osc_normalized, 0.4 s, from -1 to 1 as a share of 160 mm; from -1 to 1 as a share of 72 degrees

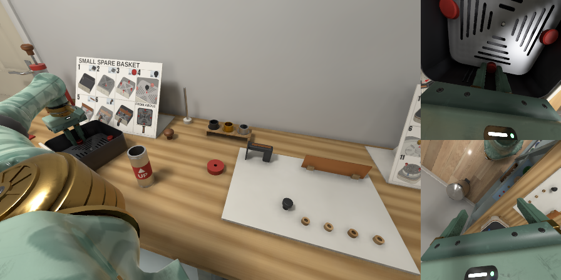R 346 -223 349, 0 0 -100, 0 100 0, 110. L 85 814 31, 1 1 -100, -94 -34 -1, 21. Base. Head 52 37. Camera 143 66 449, 49 62 -61, 78 -62 0

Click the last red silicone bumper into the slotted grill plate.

[0.000, 0.000, 0.000, 0.000, 0.000, 0.000, -1.00, 0.001, -0.001, 0.063, 0.000, 0.000, 0.000, 0.99, 0.000, 0.000, 0.000, 0.000, 0.000]
